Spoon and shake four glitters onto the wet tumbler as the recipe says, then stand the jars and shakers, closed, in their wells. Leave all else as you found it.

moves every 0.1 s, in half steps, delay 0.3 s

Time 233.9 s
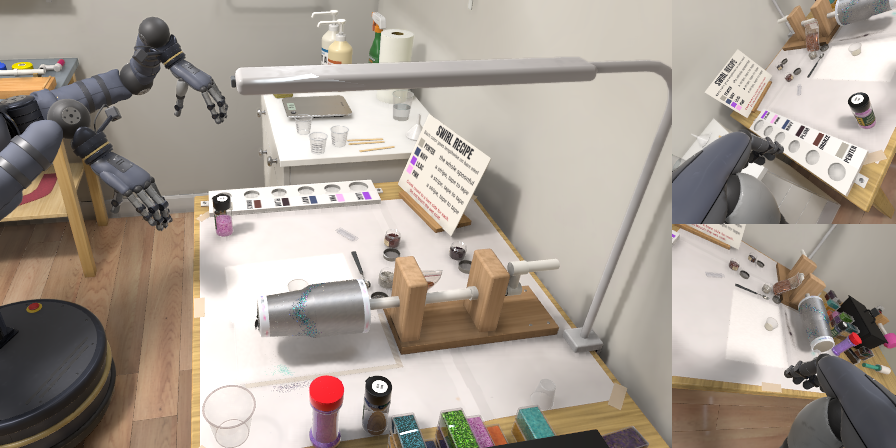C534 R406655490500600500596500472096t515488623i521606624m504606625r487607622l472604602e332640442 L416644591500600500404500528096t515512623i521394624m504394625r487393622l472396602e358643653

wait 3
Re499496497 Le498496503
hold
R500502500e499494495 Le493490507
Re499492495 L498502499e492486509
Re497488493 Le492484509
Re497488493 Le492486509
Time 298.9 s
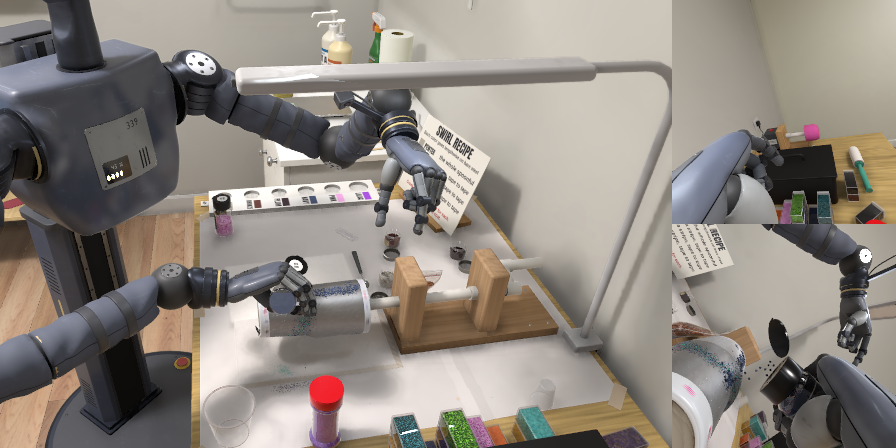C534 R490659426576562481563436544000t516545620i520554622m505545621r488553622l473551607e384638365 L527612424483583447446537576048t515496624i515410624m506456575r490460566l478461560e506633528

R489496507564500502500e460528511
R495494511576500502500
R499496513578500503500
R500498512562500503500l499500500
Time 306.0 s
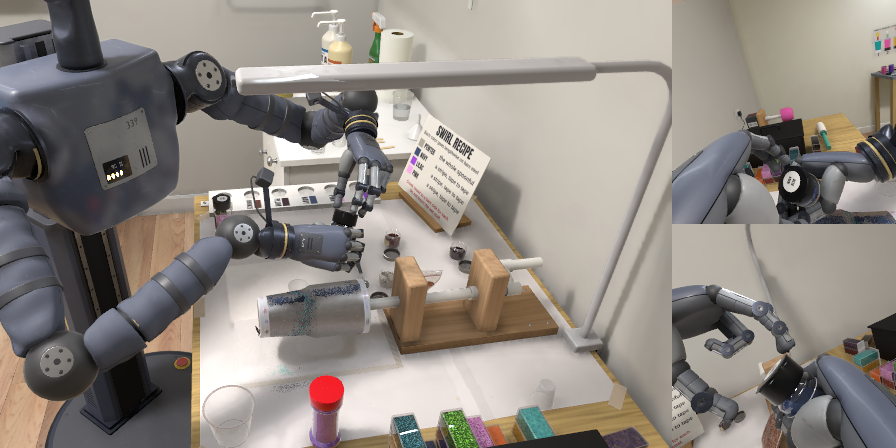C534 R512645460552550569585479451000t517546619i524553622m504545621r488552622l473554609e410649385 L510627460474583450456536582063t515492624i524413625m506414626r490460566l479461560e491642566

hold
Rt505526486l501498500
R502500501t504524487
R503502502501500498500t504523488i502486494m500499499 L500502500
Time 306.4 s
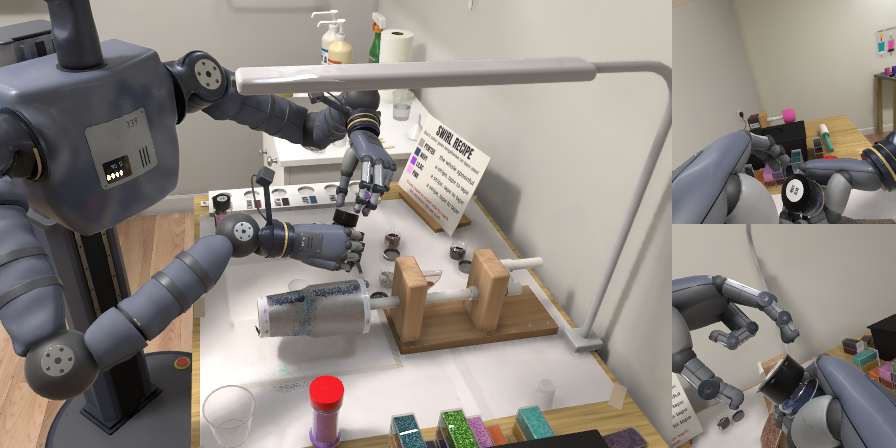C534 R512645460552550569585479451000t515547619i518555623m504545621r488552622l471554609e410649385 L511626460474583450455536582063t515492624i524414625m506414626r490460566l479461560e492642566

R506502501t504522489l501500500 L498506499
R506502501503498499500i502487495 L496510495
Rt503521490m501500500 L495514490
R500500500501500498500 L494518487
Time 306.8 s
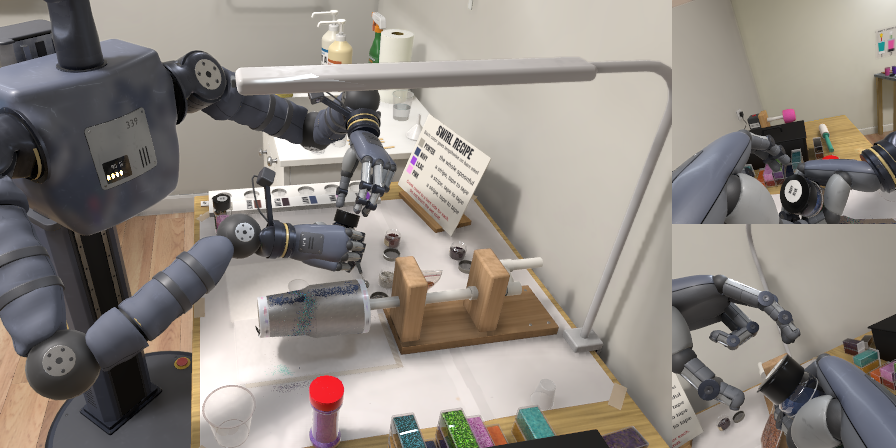C534 R513645460552550569585479451000t516546619i519555623m504545621r488552622l471553609e410649386 L511627459474583450455536582063t515492624i524414625m507414626r490460566l479461560e491642566

Ri500488495l501498499 L495514490
Rt502520490 L496510495
hold
L498502499
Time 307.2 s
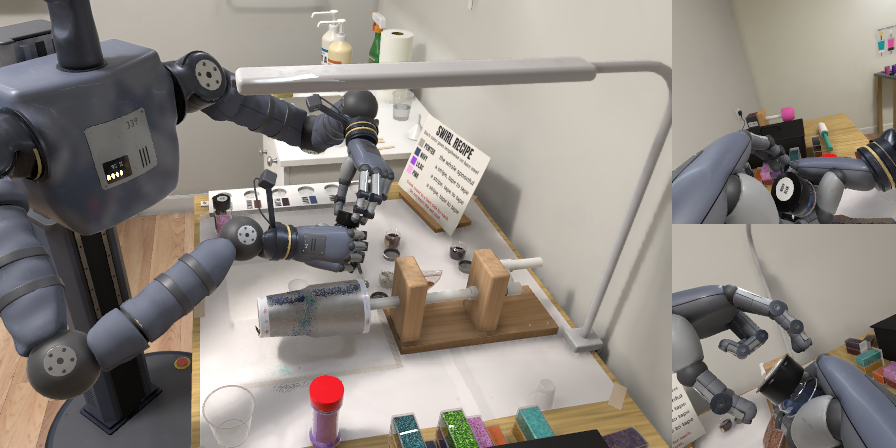C534 R513646461552548570585479452000t516546619i521555623m505545621r488552622l472554609e410650386 L510630457474583450455536582063t515492624i524414625m507414626r490460566l479461560e491644565

Lt500496500i500504500m500504500
Lt500495500i500505500m500505500
Li500505500m500505500
Lt500496500i500505500m500505500
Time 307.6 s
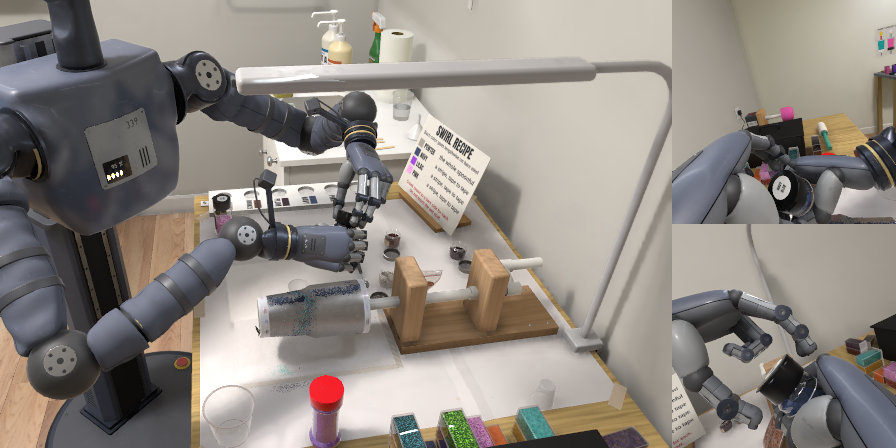C534 R513645461552548570585479452000t516546619i521555623m505545621r488552622l472553609e410650386 L509631457474583450455536582061t515491624i524415625m507415626r490460566l479461560e490644565

Lt500496500i500505500m500505500
Lt500496500i500505500m500506500
Lt500496500i500505500m500506500
Lt500496500i500505500m500506500
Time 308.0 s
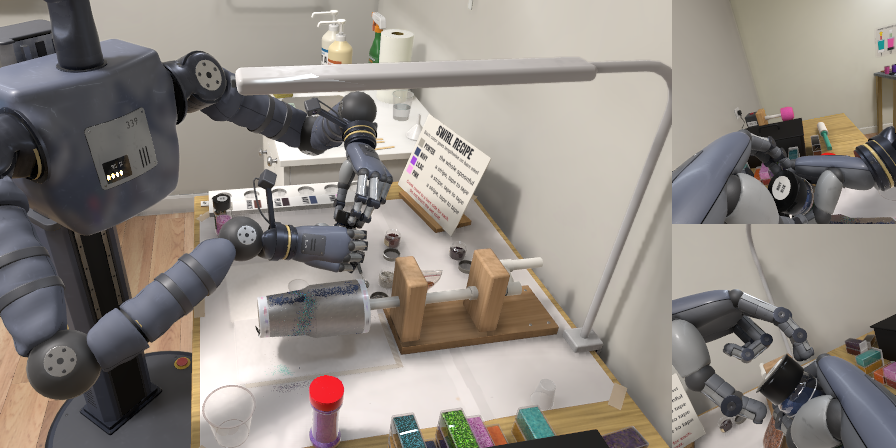C534 R513645461552548570585479452000t516546619i521555623m505545621r488552622l472553609e410650386 L509631457474583450455536582048t515486625i524422625m507422626r490460566l479461560e490644565

Lt500496500i500505500m500506500
Lt500496500i500505500m500500499
Lt499500500i500501500m500502499
Lt500487497i499506498m499508497r500500499l500500499
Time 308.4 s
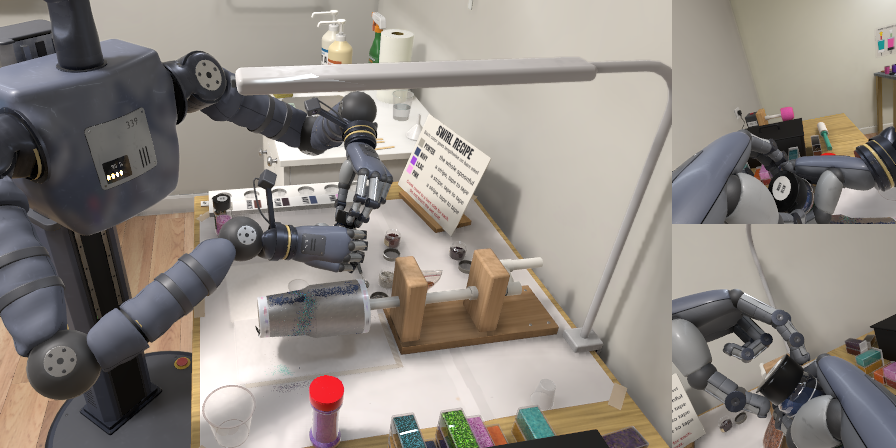C534 R513646461552548570585479452000t516546619i521555623m505545621r488552622l472553609e410650386 L509631457474583450455536582038t515482625i524428626m507428626r490460566l479461560e491644565

Rl501499500 Lt502476494i499511497m499514496r500500497l500500497
Lt502475493i499512497m499514495
Lt502475493i498512497m500515495r500500497l501500497
Li498512497r500500497
Lr500500497l500500498
Lr500500497l500500498
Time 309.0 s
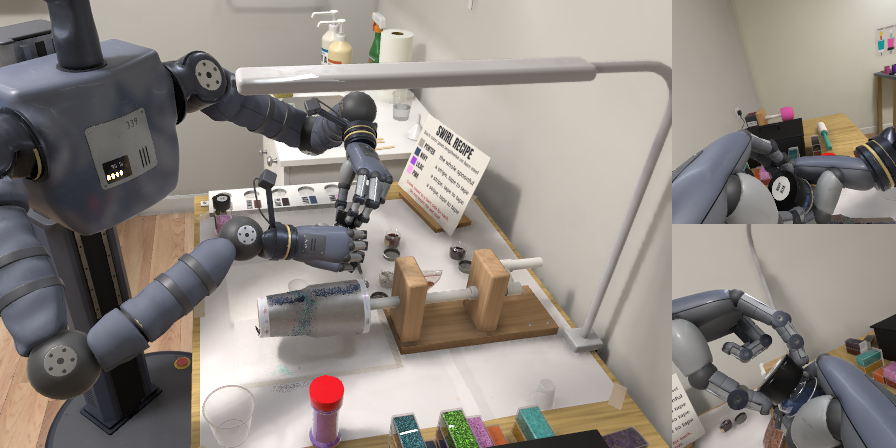C534 R513645461552548570585479452000t517546619i521555623m505545621r488552622l472554609e410650386 L509631457474583450455536582035t516479624i524430625m506428625r490460563l479461557e490644565

hold
Rt501515494i499491497 Lr500499497l500499498
Rt500505498i500497499l500499500
Rt500499500i500501500m500501500r500501500l500501500
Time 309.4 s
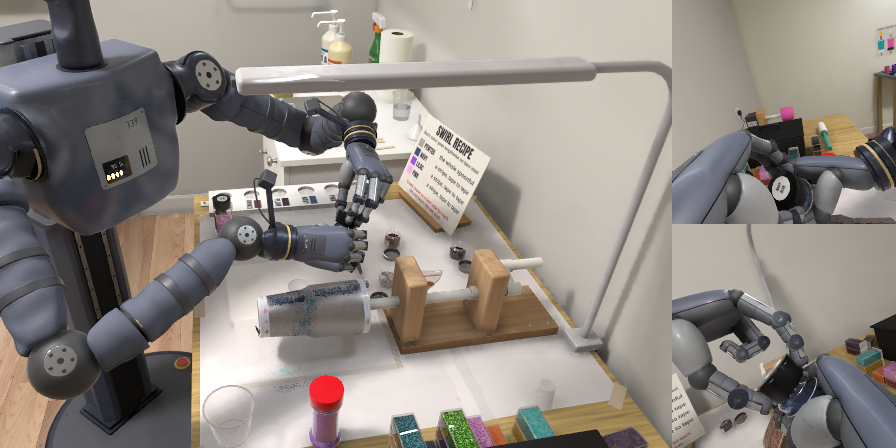C534 R513645461552548570585479452000t517546619i521555623m505545621r488552622l472554609e410650386 L509631457474583450455536582035t516479624i524430625m506428625r491460559l479460554e490644565

Rt500498500i500502500m500503500r500503500l500502500 Lr499499499l500499498
Rt499498500i500502500m500505501r500504500l500503500
Rt499497500i500503500m500506501r500505500l500504500
Rt498483503i500515501m500518503r500514500l500520500 Lt501476493r500499499
Rt497477504i500519502l500517500
Rt498483504i500512502m499516503r500510500
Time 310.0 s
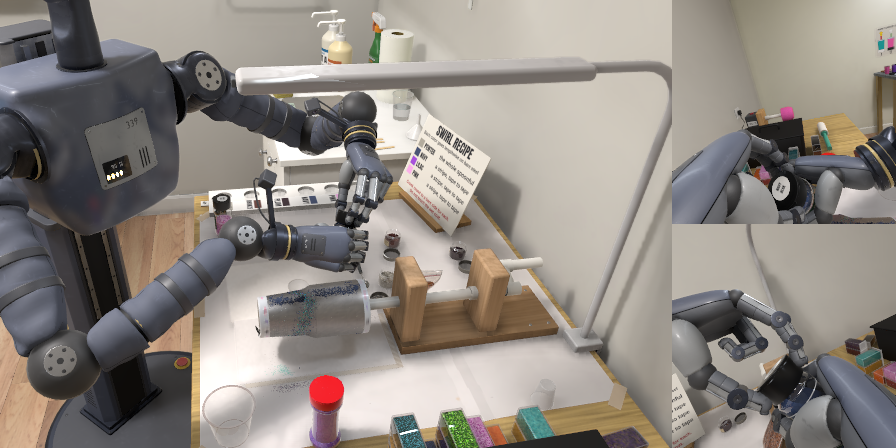C534 R513645461552548570585479452000t517542620i521559623m505549621r488556622l472557609e410650386 L509631457474583450455536582035t516479624i524430625m506429625r490458557l478459551e490644565

Rt500493502i500501501m499509502r500506500
Ri500496500m499506501l500501500
hold
Rt500498500i500501500m500504500r500504500l500503500
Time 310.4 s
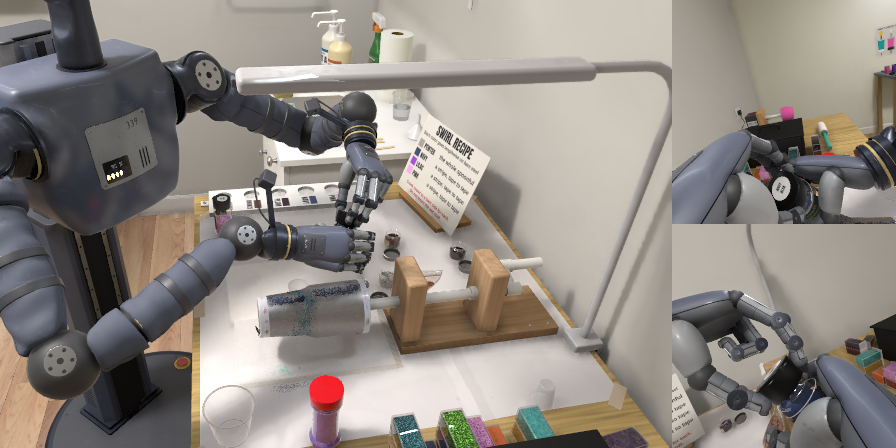C534 R513645461552548570585479452036t515521624i521575626m504569625r488570622l472574609e410650386 L509631457474583450455536582035t516479624i524430625m506429625r490458556l478459551e490644565

Rt500489500i500511500m500512500r500512500l500511500
Rt500488500i500512500m500513500r500512500l500512500
hold
Rm500503500l500503500
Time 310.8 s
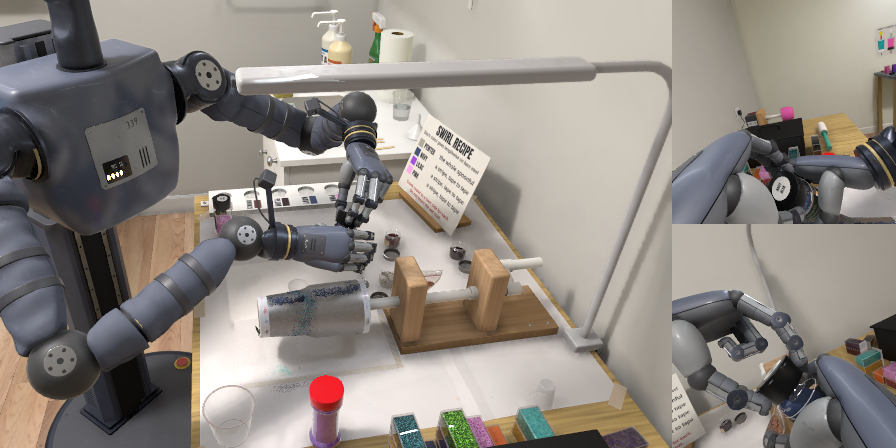C534 R513645461552548570585479452043t515518625i521576626m504576625r488577622l472579609e410650386 L509631457474583450455536582035t516479624i524430625m506429625r490458556l478459551e490644565

hold
Rt500499500 L502500501
R496498495 L504502505
R490492489 L507506511
R484484481 L514514520
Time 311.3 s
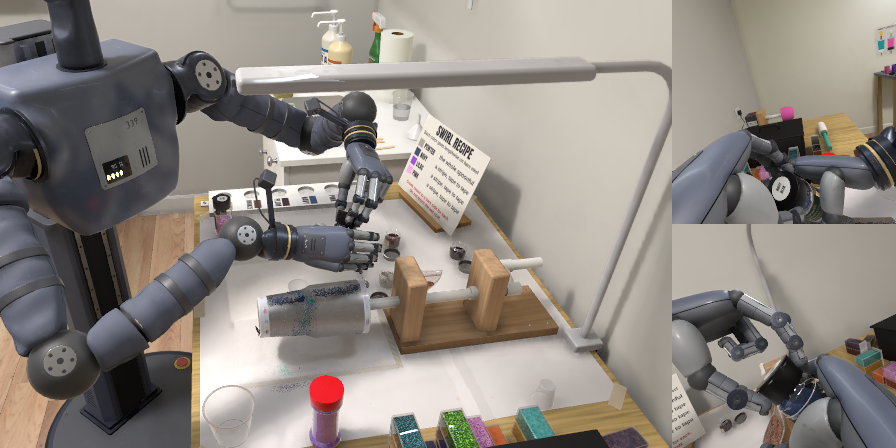C534 R513645461552548570585479452060t515509625i521584625m504585625r487585622l472587609e410650386 L509631457474583450455536582035t516479624i524430625m506429625r490458556l478459551e490644565

R477480472 L521520531t500475494m500514496r500499499
R478478468e479478466 L526524546503498499500
R480480471e482476468 L527530559510498499500
R485486482e487484478 L526532572517500499500
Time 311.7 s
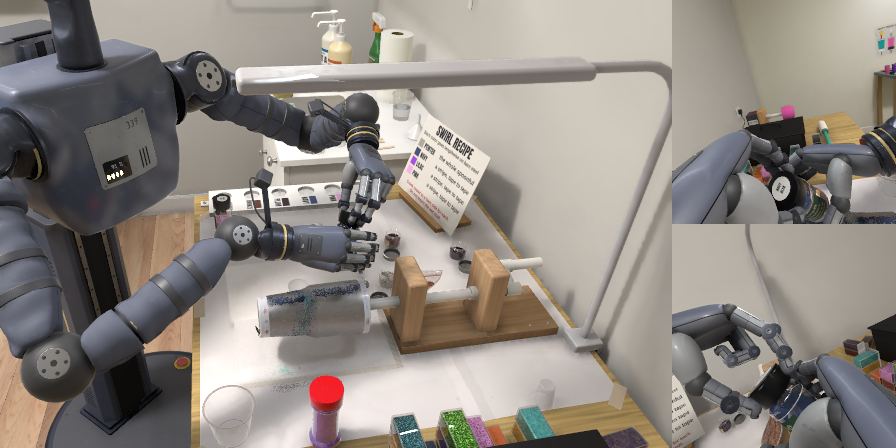C534 R510643456552548570585479451061t515509625i521584625m504585625r487585622l472587609e407648382 L513634461474583450455536582035t515479624i524430625m506429625r490458556l478459551e488644569

R494494491502498501500e495492490 L522534584523500497500
R499498497 L518532589525500497500
L516530585525500497500
R500500500499500502500 L514522565520500498500t503471492i498513497m499516495
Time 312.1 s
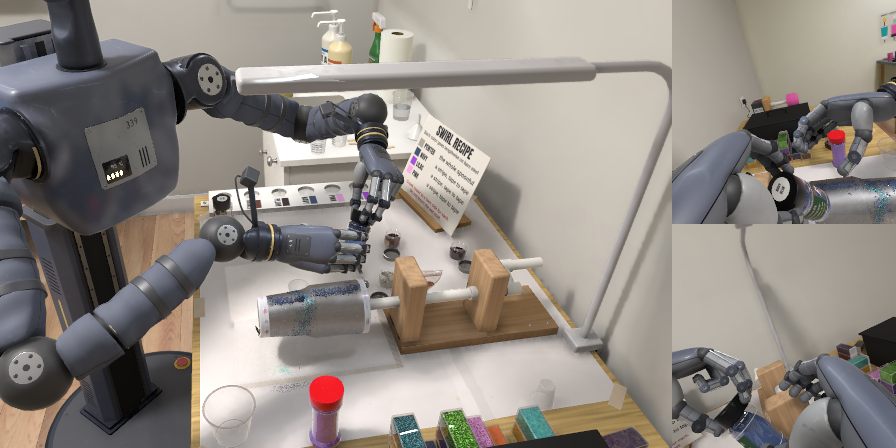C534 R507640452552548571585479452061t515509625i521584625m504585625r487585622l472587609e404645377 L518641477476588459455527585035t514479624i524431625m506429626r490457556l478459551e483638580

R501500498 L510514541513500498500t504468490i498515496m499517494
R501500498 L505508519t504470490i498514496
Lt503475493i498511497m500514495
hold
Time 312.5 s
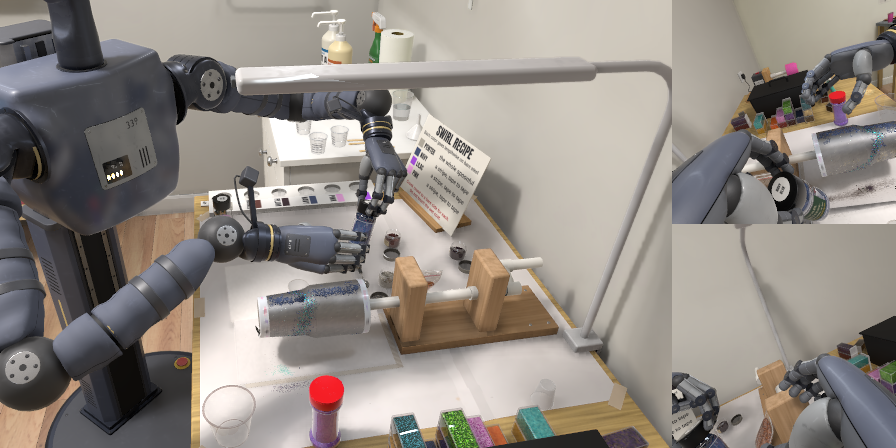C534 R507639452551549571585480452061t515509625i521584625m504585625r487585622l472587609e404644377 L521646491477593472455516588034t514479624i524431625m506429626r490457556l478459551e479632588

hold
B497500505
B489500518
L498498503 B478499535
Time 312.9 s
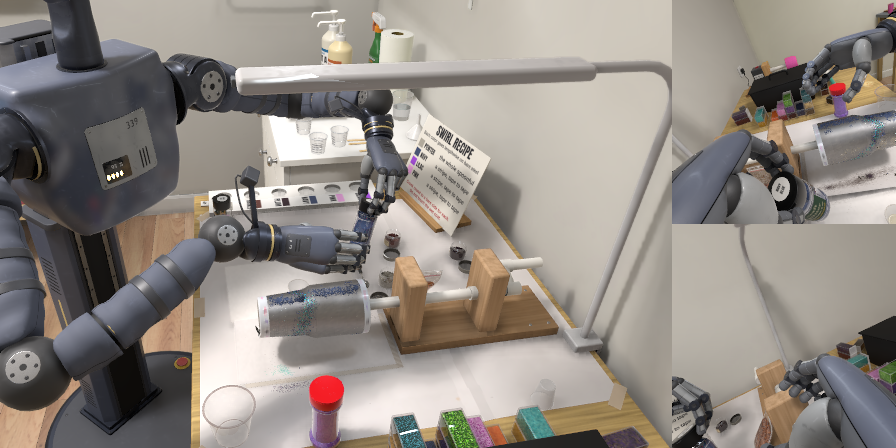C534 R507640452551549571585480452061t515509625i521584625m504585625r487585622l472587609e404644377 L521647493478594473455515588034t515479624i523431625m506429626r490457556l478459551e479631589

R495496509 L495496509500500500500 B469499551
B463498560
R497498505500498500500 B461498562
L498498499 B464498557
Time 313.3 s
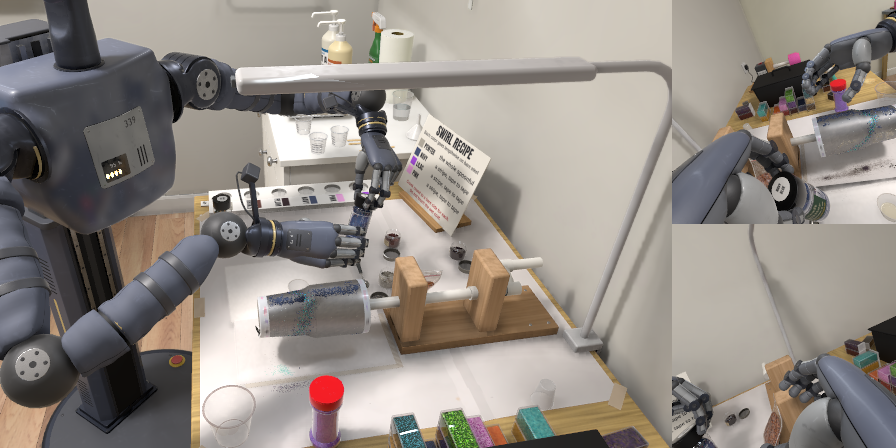C534 R505640464546549575589480459061t515509625i521584625m504585625r487585622l472587609e408644384 L516648506479594472449514585034t515479624i523431625m506429626r490457556l478459551e462631601

B471499546
R501502494 B480499532
L506502494 B491500514
R504502493500502500500 L507502493
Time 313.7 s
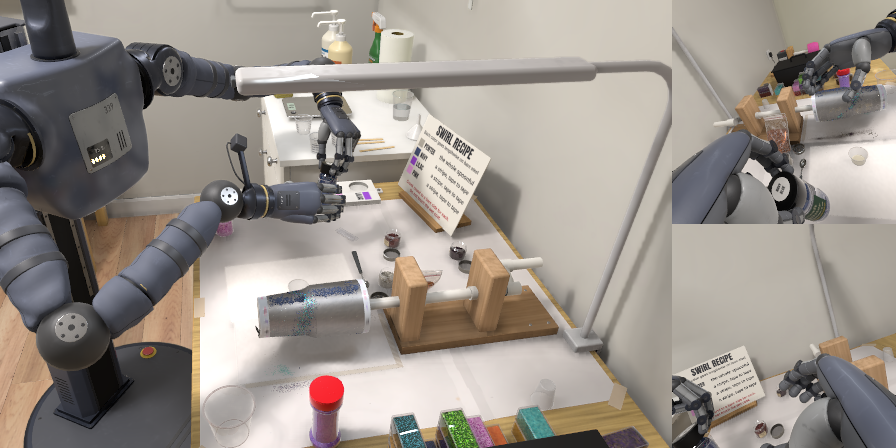C534 R493639495531549582595480476061t515509625i521584625m504585625r487585622l472587609e413644397 L496647538485594469434514574034t515479624i523431625m506429626r490457556l478459551e428631621

hold
hold
hold
hold
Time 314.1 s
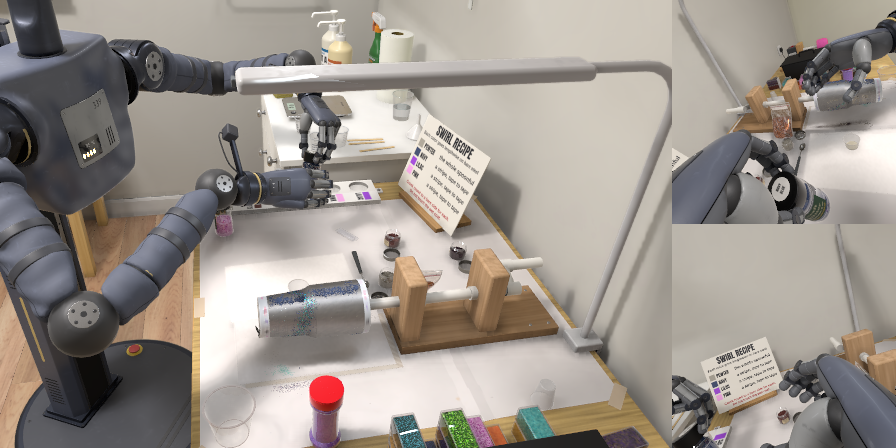C534 R490640501528549583596480479061t515509625i521584625m504585625r487585622l472587609e413644399 L492647544486594468431514571034t515479624i523431625m506429626r490457556l478459551e423631623

hold
hold
hold
hold
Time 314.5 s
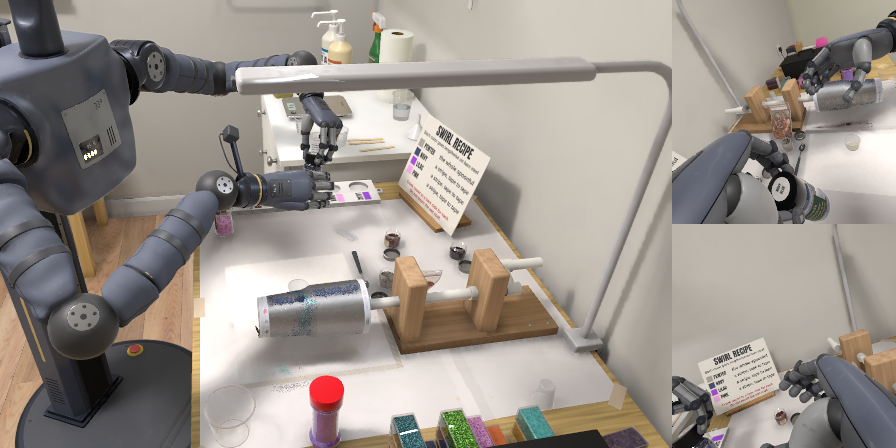C534 R490640500529549582596480479061t515509625i521584625m504585625r487585622l472587609e413644399 L492647544486594468432514572034t515479624i523431625m506429626r490457556l478459551e424631623

L496506514503500499500
L494514529507500497500
L490526550510502495500
L488536570513502494500
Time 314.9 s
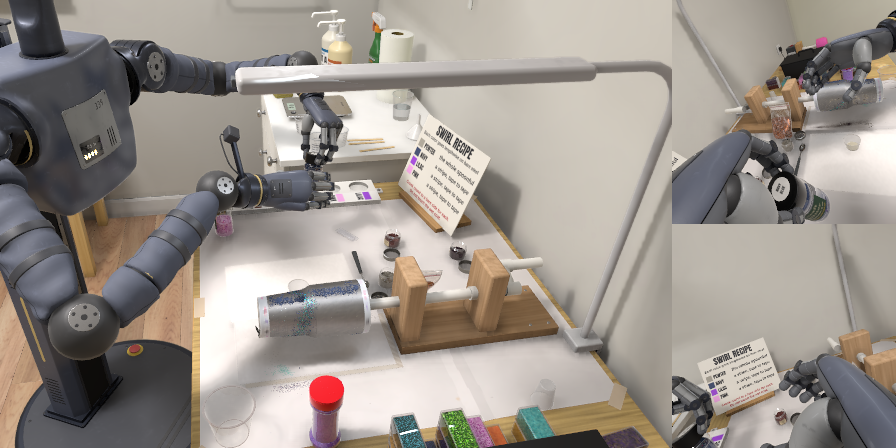C534 R490640500528549583596480479061t515509625i521584625m504585625r487585622l472587609e413644399 L492648545486594469432514572034t515479624i523431625m506429626r490457556l478459551e423631623

L486542580518502494500
L486542585519502493500t502472492i498513497m500515495
L486544588519502493500t502468490i498515496m500517494
L485544587519502493500t502465488i498517495m500519493
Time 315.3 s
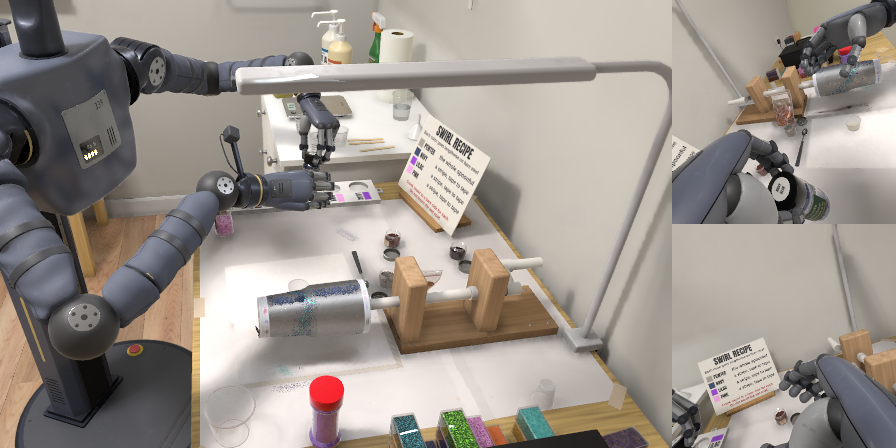C534 R490640500528549583596480479061t515509625i521584625m504585625r487585622l472587609e413644399 L490655559490597478433510574034t515479624i523431625m506429626r490457556l478459551e413634625

L485542582519502493500
L486540576518502494500
L491530558514502497500
L494518536508500498500t503469490i498515496m500517494
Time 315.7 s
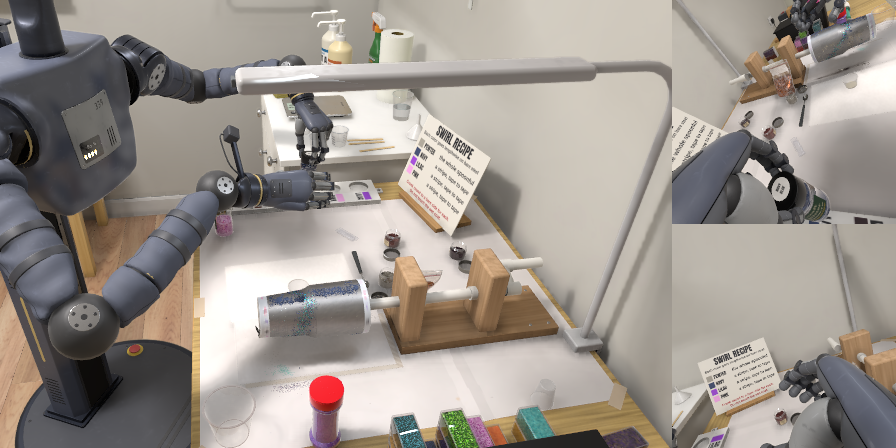C534 R490640500528549583596480479061t515509625i521584625m504585625r487585622l472587609e413644399 L487664577496599490434505575034t514479624i523431625m506429626r490457556l478459551e402640625

L497508517t503472491i498513496m500516494l500499500
Lt502475493i499511497m500514495
hold
Lt503475493
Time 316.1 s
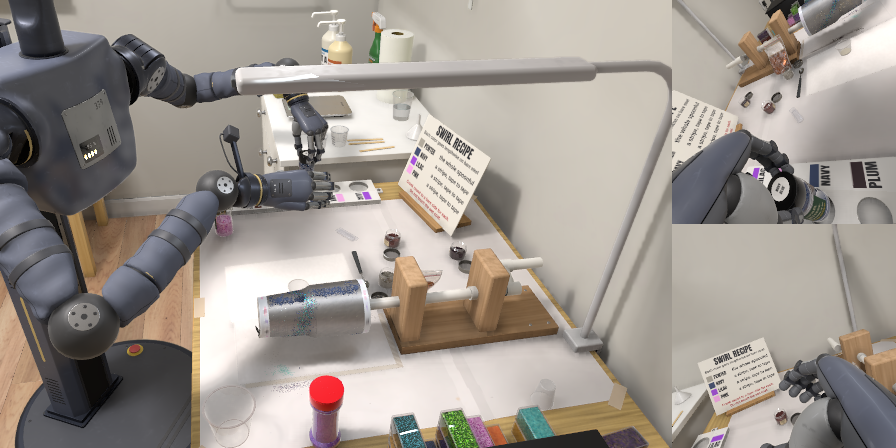C534 R490640500528549583596480479061t515509625i521584625m504585625r487585622l472587609e413644399 L485670588498600498435500576034t514479624i523431625m506429626r490457556l478459551e398641624

hold
L500500500
hold
L498502499501500498500
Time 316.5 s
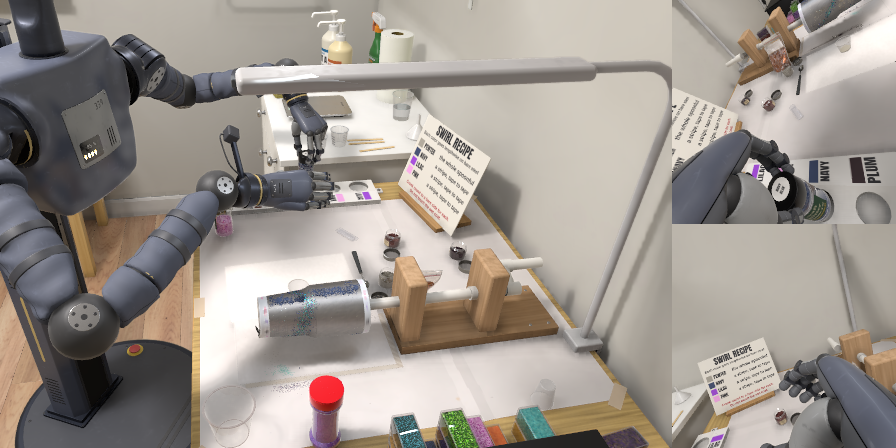C534 R490640500528549583596480479061t515509625i521584625m504585625r487585622l472587609e413644399 L485670588498600498435500576034t515479624i524431625m506429626r490457556l478458551e398641624

L497506498503500495500
L498508496503500495500
L498510496502500497500
L497510498
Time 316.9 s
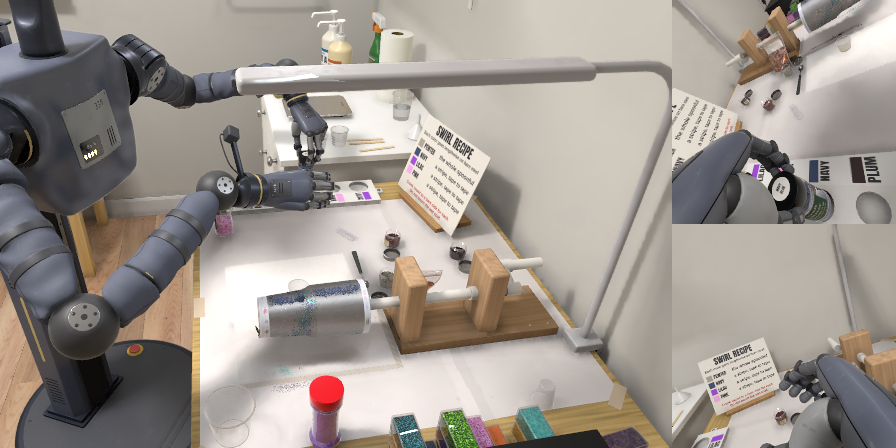C534 R490640500528549583596480479061t515509625i521584625m504585625r487585622l472587609e413644399 L485671588500600499435500576034t515479624i524431625m506429626r490457556l478458551e397642624

L498510499499500497500
L498512499
L498512499
L500510500
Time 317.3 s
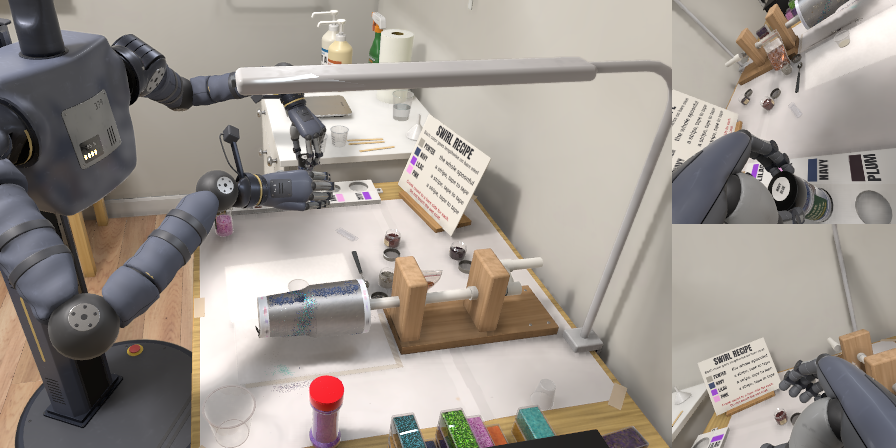C534 R490640500528549583596480479061t515509625i521584625m504585625r487585622l472587609e413644399 L485673588502600500435501576034t515479624i524431625m506429626r490457556l478458551e395643623

L500510500
L500510500
L500508500
Lt503473492i498513496m500515495
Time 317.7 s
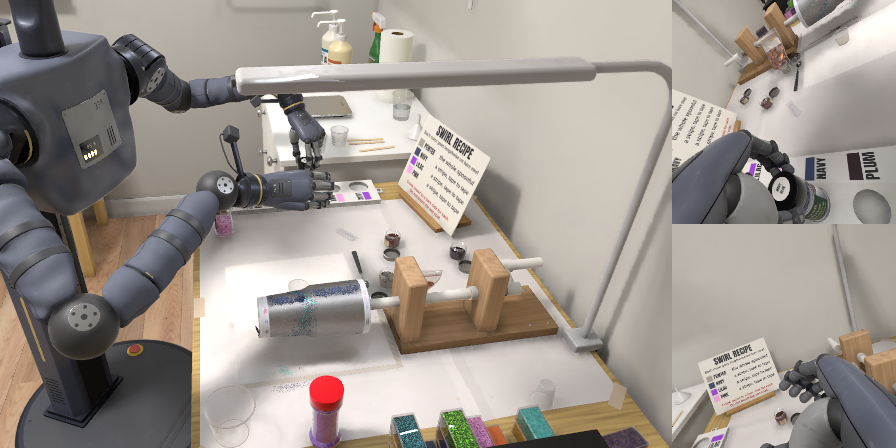C534 R490640500528549583596480479061t515509625i521584625m504585625r487585622l472587609e413644399 L485675588502600500435502576034t515479624i524431625m506429626r490457556l478458551e394644622

L497506501502500501500t503469490i497515495m500517494
Lt504466488i497517495m499518493
Lt504465488
L500500500500500500500
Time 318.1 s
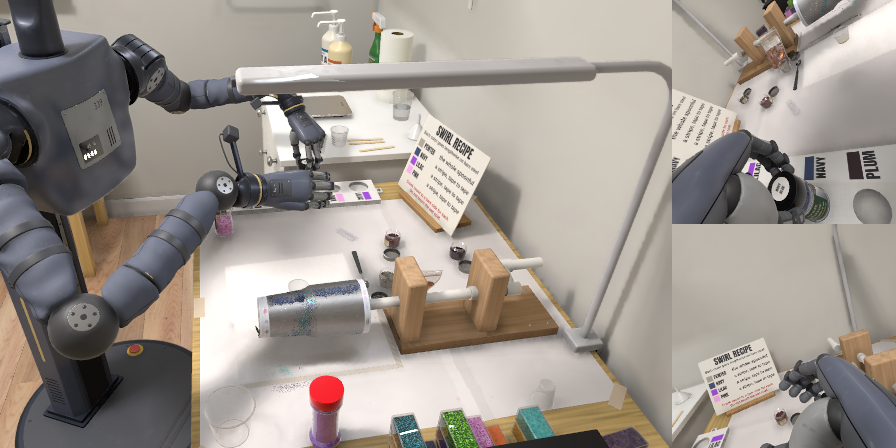C534 R490640500528549583596480479061t515509625i521584625m504585625r487585622l472587609e413644399 L485676588503600500434502576034t515479624i524431625m507429626r490457556l478458551e394644622

Lm500519493
hold
hold
L500500500
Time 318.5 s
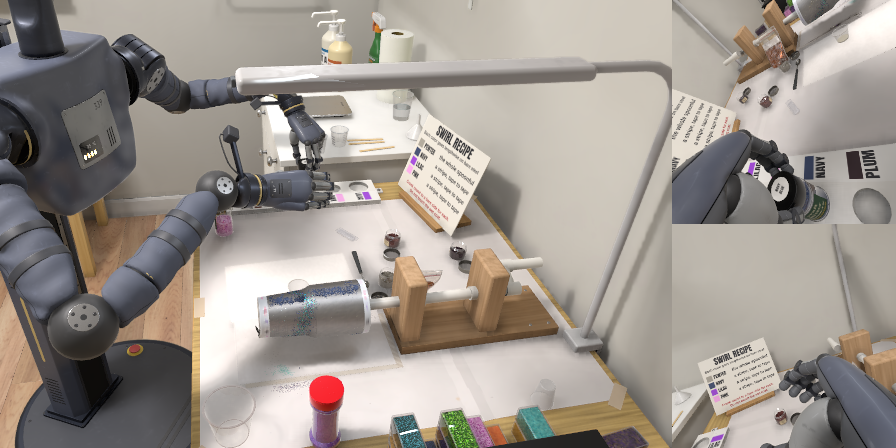C534 R490640500528549583596480479061t515509625i521584625m504585625r487585622l472587609e413644399 L485676588503600500434501576034t516479624i523431625m506429626r490457556l478458551e394644622

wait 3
Lt502470491i498515496m500516495
Lt501487497i499506498m500507498
Lt500501500i500499500m500499500
Lt500502500i500498500m500498500
Lt500502500i500497500m500497500
Lt500503500i500497500m500497500
Lt500509500i500490500m500491499r500502504l501502502
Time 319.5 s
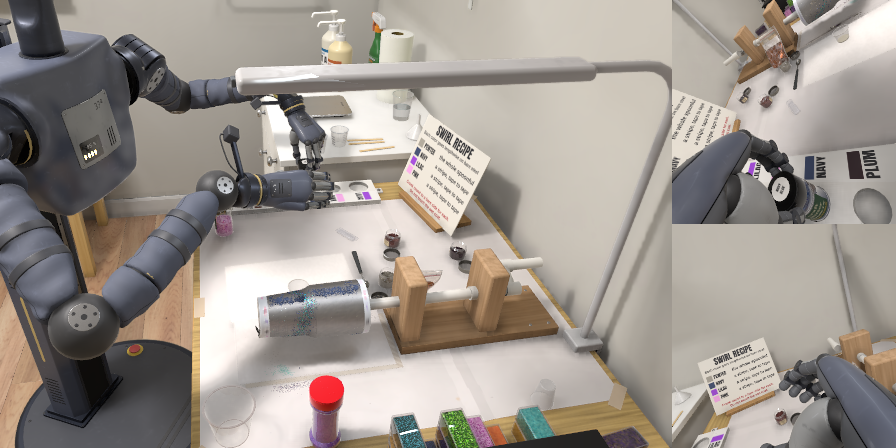C534 R490640500528549583596480479061t515509625i521584625m504585625r487585622l472587609e413644399 L485676588503600500434501576039t516482624i523428625m506427626r490457556l478458551e394644622

Li500490500m500491499l500501502
Lt500505500r500502507l500501504
Ll500501503
Lr500500504l501502504
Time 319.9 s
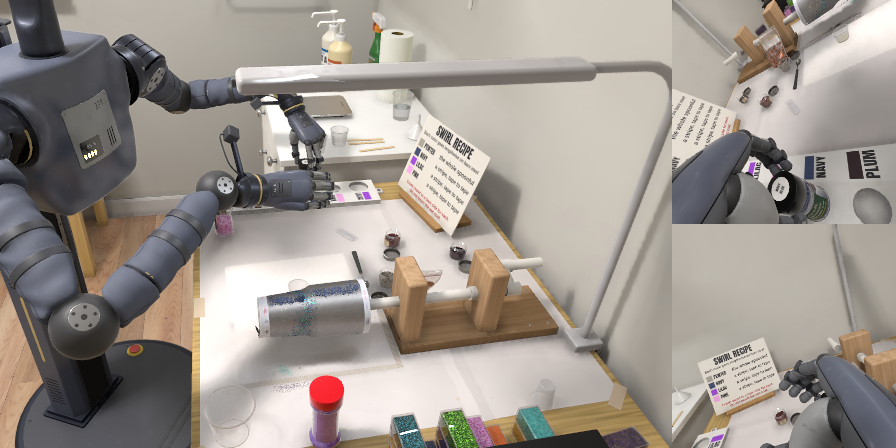C534 R490640500528549583596480479061t515509625i521584625m504585625r487585622l472587609e413644399 L485676588503600500434501576057t515490624i523418625m506418625r490459559l478459553e394644622

L500494500r500500502l501501503
L498488499r500500502l501501504
L498474499r500500502l500500502
L498460499
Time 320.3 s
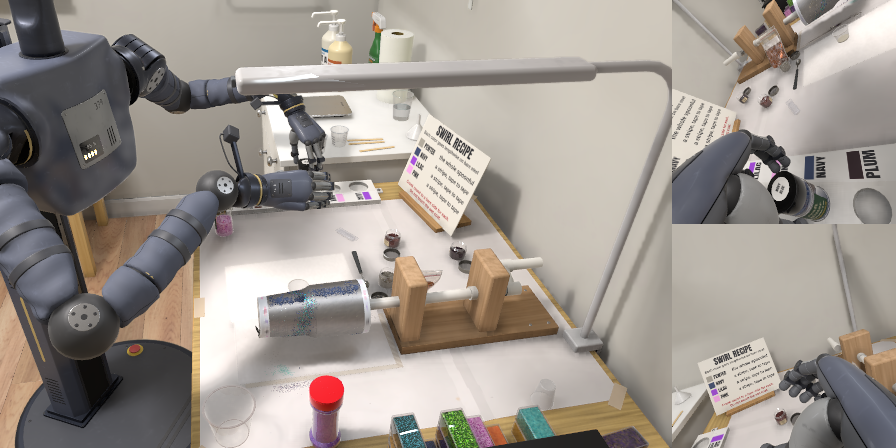C534 R490640500528549583596480479061t515509625i521584625m504585625r487585622l472587609e413644399 L485675588503600500434501576058t515490624i523417625m506416625r490460564l479461557e394644622

L500462500l500500501
L500472500
L500484500
hold
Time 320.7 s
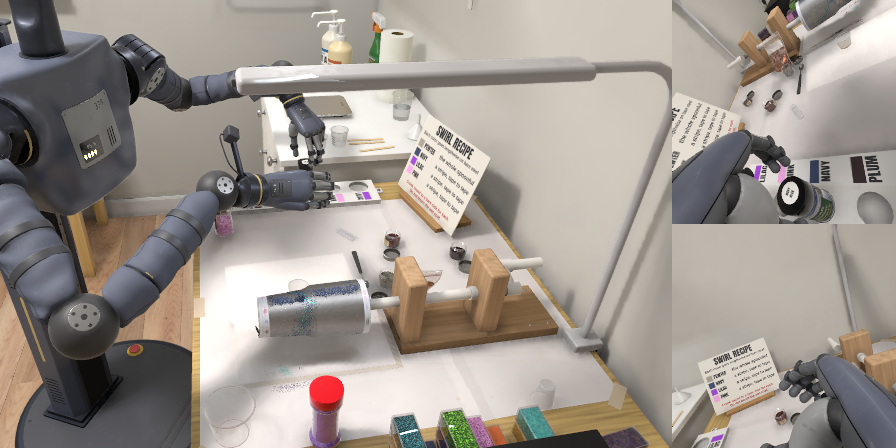C534 R490640500528549583596480479061t515509625i521584625m504585625r487585622l472587609e413644399 L485668588503600501434501576058t515490624i523417625m506416625r490460566l479461559e396642623

hold
L513496510499502497500t500497500i500503500m500502500
R500500500 L528488519500504496500t500489500i500505500m500510500
R502500501 L547480534501504491500t500495500i500505500
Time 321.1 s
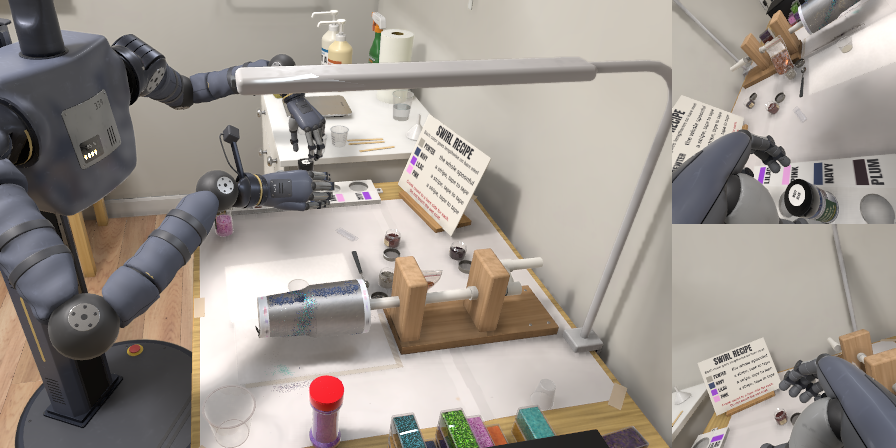C534 R490640500528549583596480479061t515509625i521584625m504585625r487585622l472587609e413644399 L485666588503600500434501576058t515490624i523417625m506416625r490460566l479461560e396642624

R503500502498498499500 L565474547501506487500t500496500i500505500m500505500
R502500504 L574468555502508485500t499497500i500505500m500502500
R502500504 L578466557500510484500
R503502502499500502500 L579466558500510484500t500496500i500501500m500503500l500500499
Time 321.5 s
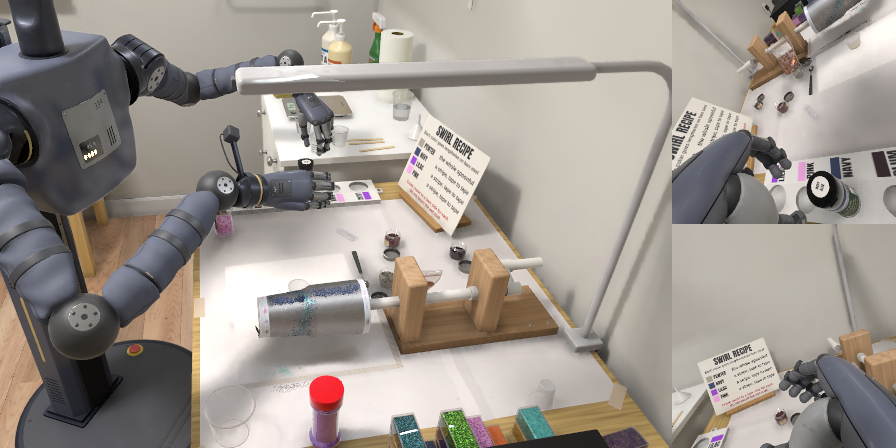C534 R490640501528549582596479480061t515509625i521584625m504585625r487585622l472587609e414644399 L495662595509600501438505578044t516483624i523423625m506425625r490460566l479461560e403638625

R503500502 L579468558503510483500t501487497i500506499m500507498r500500497l500500498
R503500502498498499500 L576468556503508483500t500497500i500502500m500501500r500501500l501500500
R502500501498498499500 L570470550500508484500t500503501i500499501m500497501r500500501l500500501
R502500501 L551476539500506488500i500497501m500496501l500500501
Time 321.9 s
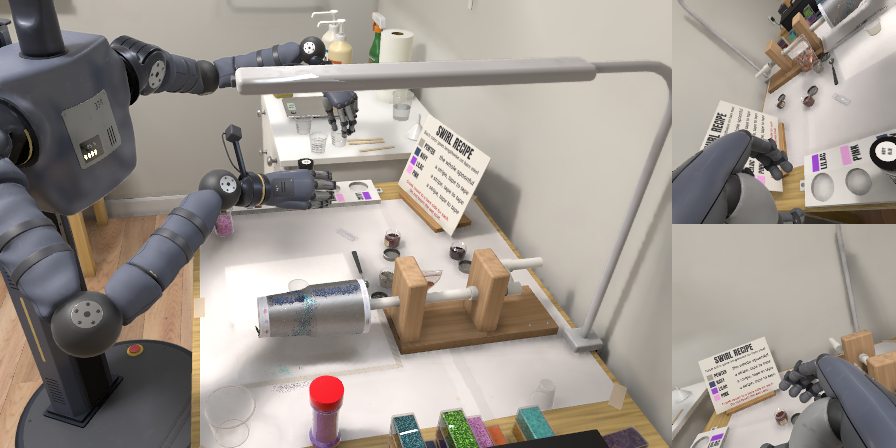C534 R491640501528550582596480480061t515509625i521584625m504585625r487585622l472587609e415643400 L513655608521598500445511583033t515477624i523427625m506429625r490460565l478461559e416629627

L533484527501502491500e528478496
L516492512
L505496503501500498500
hold
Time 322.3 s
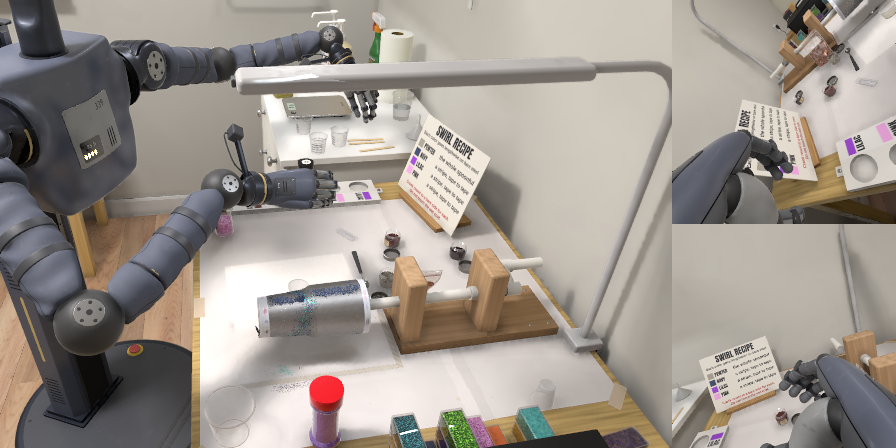C534 R492640502527550582596479481061t515509625i521584625m504585625r487585622l472587609e415643400 L525650616529596499450516585037t515479625i523427626m506427625r490460566l479461560e426622626

hold
hold
hold
B501500497
B505500487
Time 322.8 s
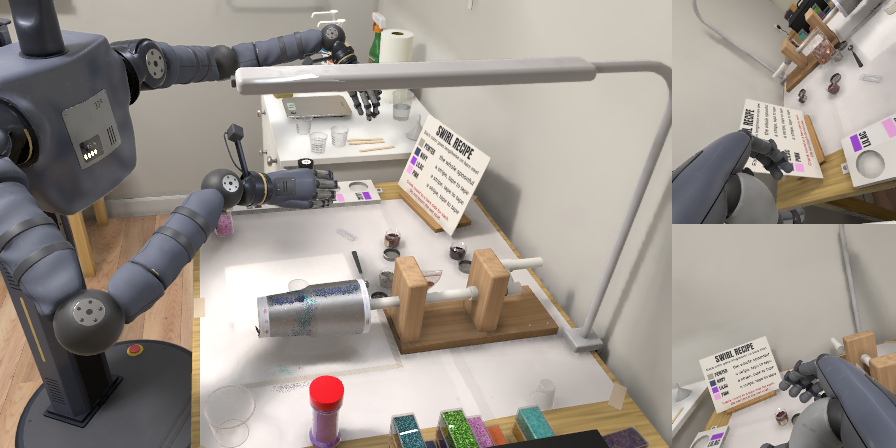C534 R491640502527550582596479481061t515509625i521584625m504585625r487585622l472587609e415643400 L526650617530595500450516585038t515479625i523426626m506427625r490460566l479461560e426621626

B509500473
R503502495 L503502495 B514499459
L504502493 B518499447
B522499439
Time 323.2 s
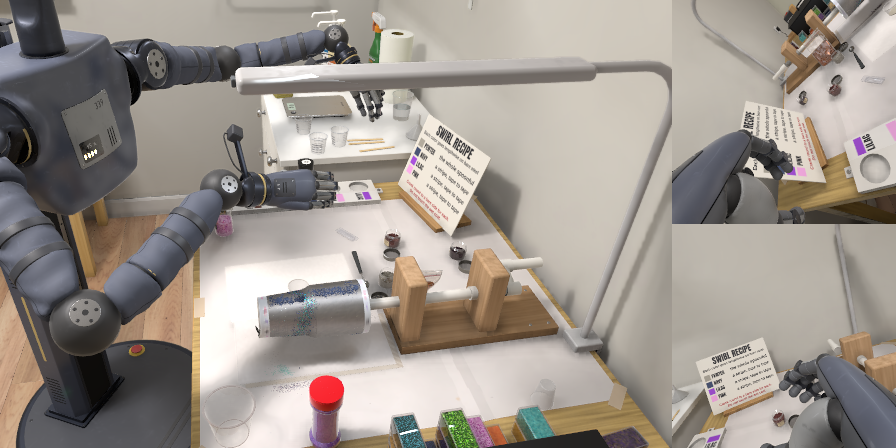C534 R493640497530551581595479478061t515509625i521584625m504585625r487585622l472587609e413643397 L531649610530595498453516587038t515479625i523427626m506427625r490460566l479461560e432621622

R499500497 L502498497 B524498433
R499500497 B526498427
B526498426
B526498428
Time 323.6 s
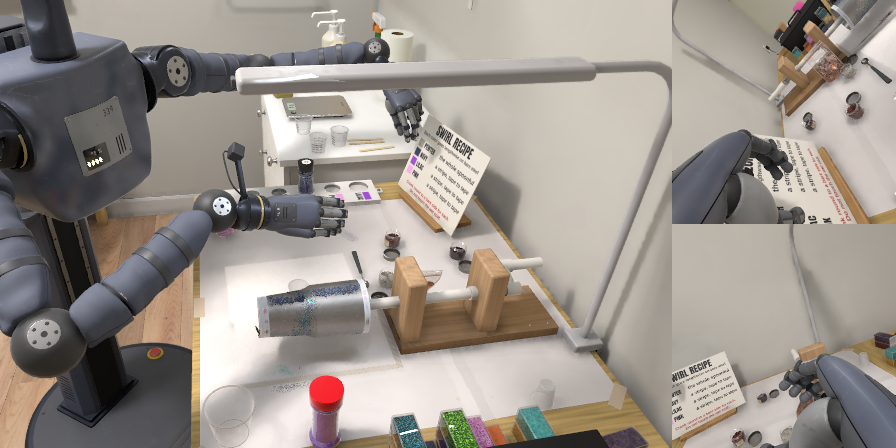C534 R498640469544551574590479461061t515509625i521584625m504585625r487585622l472587609e401643386 L556650574529595493469516594038t515479625i523427626m506427625r490460566l479461560e461621604

B524498431
B522498437
B519499447
B516499459
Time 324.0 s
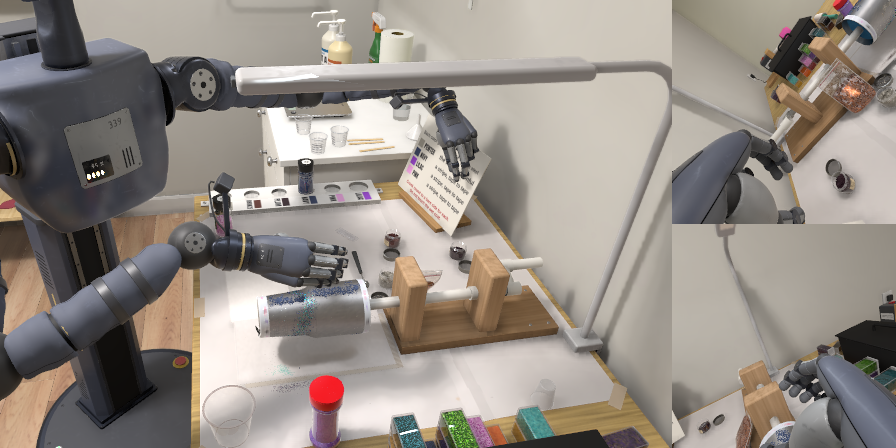C534 R497640435559550563579479442061t515509625i521584625m504585625r487585622l472587609e384643375 L578650524527595487491516598038t515479625i523426626m506427625r490460566l479461560e491621575

R500498504 B511499470
L499500506 B506499483
R501498505 L498498508
R499498506
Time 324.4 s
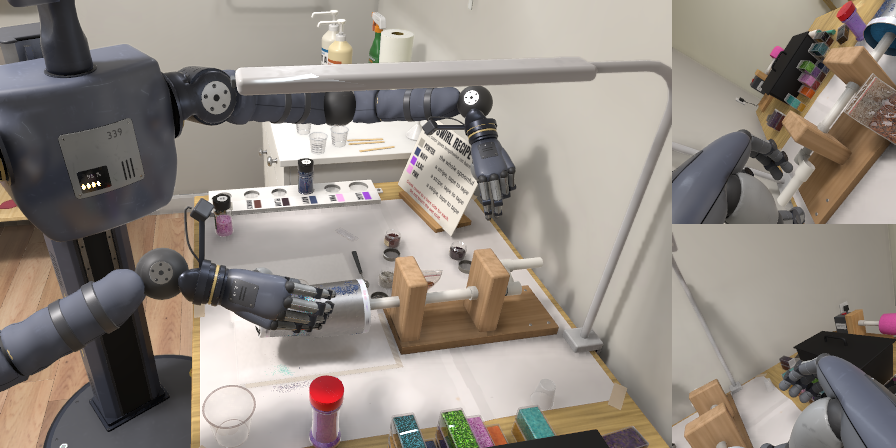C534 R493640414567550554570479432061t515509625i521584625m504585625r487585622l472587609e373643371 L585650492525596484504516599038t515479625i523426626m506427625r490460566l479461560e506621554

hold
hold
hold
hold
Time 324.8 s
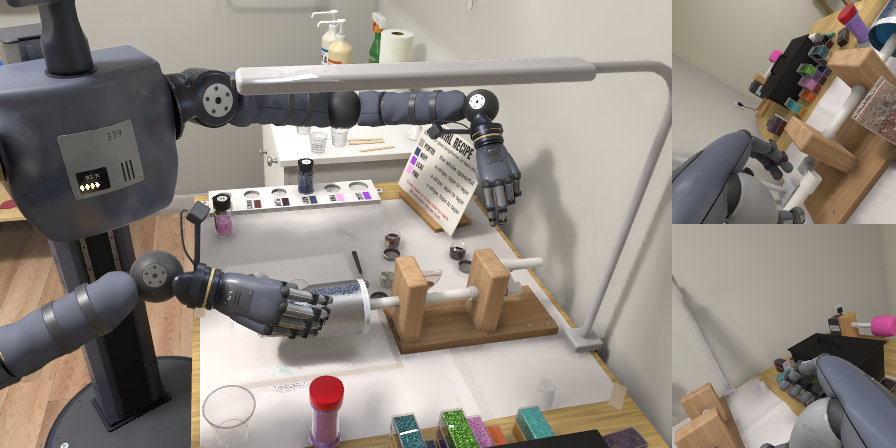C534 R493640414568550553570479431061t515509625i521584625m504585625r487585622l472587609e373643371 L585649491525595483505516599038t515479625i523426626m506427625r490460566l479461560e507621553

L499500502
hold
hold
hold
